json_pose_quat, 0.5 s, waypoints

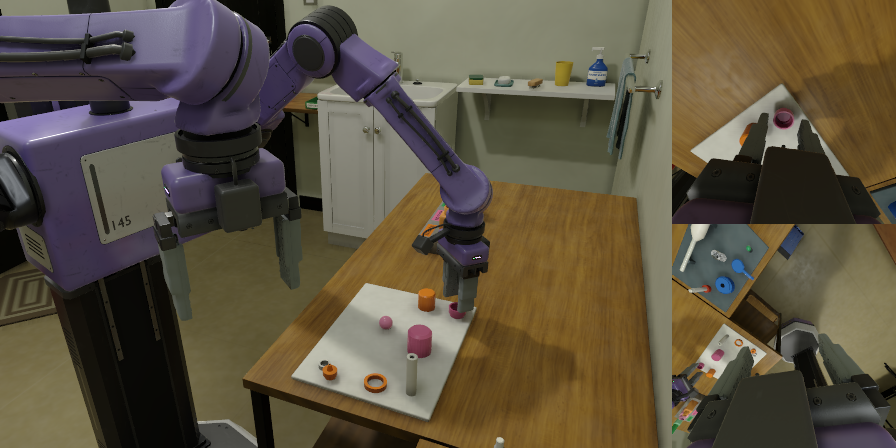R 556 -150 329, 0 0 -100, -36 -93 0, 94. L 518 351 48, 0 0 -100, 86 -51 0, 43. Base. Camera 921 -404 595, -62 66 -43, 74 67 -3
{"right": {"position": [0.556, -0.150, 0.329], "rotation": [0.001, 0.984, -0.181, -0.002], "gripper": 0.094}, "left": {"position": [0.518, 0.351, 0.048], "rotation": [0.001, -0.868, -0.497, 0.002], "gripper": 0.043}, "base": [0.000, 0.000, 0.000]}

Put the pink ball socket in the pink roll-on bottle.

{"right": {"position": [0.556, -0.149, 0.329]}, "left": {"position": [0.518, 0.351, 0.030]}}
